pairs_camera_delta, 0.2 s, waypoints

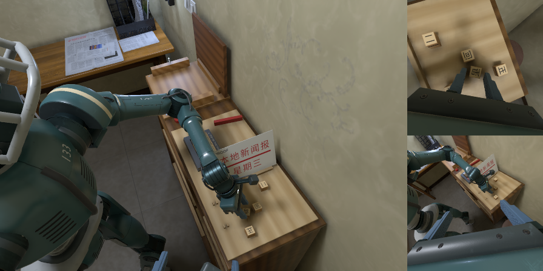R -8 218 435, 8 -14 99, 99 10 -7, 110. L 132 243 857, 47 65 60, -20 74 -64, 40. Base. Camera 1697, -8 -67 -74

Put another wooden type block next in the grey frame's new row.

R: position x=+0 y=+0 z=+1 | L: position x=+6 y=+8 z=+7 rotation rx=+0.0 ry=+0.2 rz=+0.0 | base forward=+0 left=+0 turn_left=+0.0
